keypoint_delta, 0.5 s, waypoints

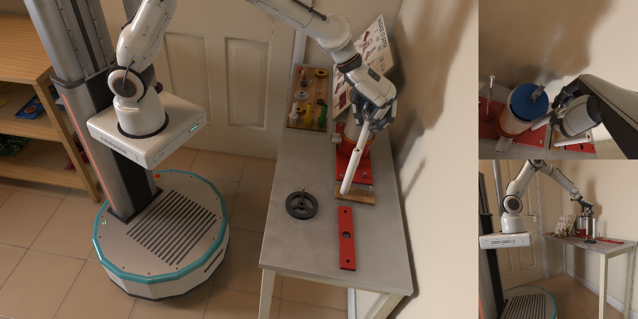R 379 648 789, 4 100 -3, 90 -5 -43, 18, tips 21 48 177, 34 89 178, 8 85 178, -14 61 80, -31 59 72. Base. Camera 1594, -1 71 70, 100 1 0

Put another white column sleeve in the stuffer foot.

R500500500487500506513499494t500492500i500504500m501509500r500497512l502495509 B500500500
